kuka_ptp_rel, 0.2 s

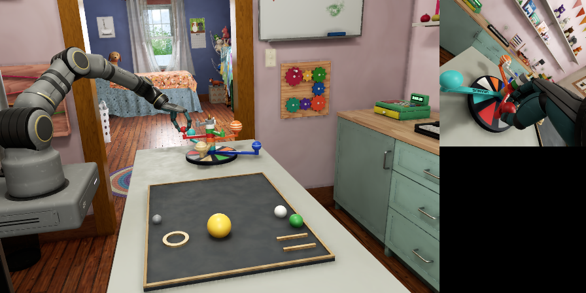R joints -72 52 -24 67 -34 59 96, 462 399 113, 18 -8 -98, 92 -35 19, 18, tips 12 24 104, 19 54 105, 4 54 105. Torso joints 557. Base. Camera 406 -877 421, 14 95 -29, 99 -16 -5

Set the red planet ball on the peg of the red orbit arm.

PTP_REL {A1 0.01, A2 0.64, A3 0.00, A4 0.15, A5 -0.06, A6 -0.54, A7 0.58}
GRIP(2.8)
SET_thumb({thumb_x 1.0, thumb_y 0.4, thumb_z -0.1})
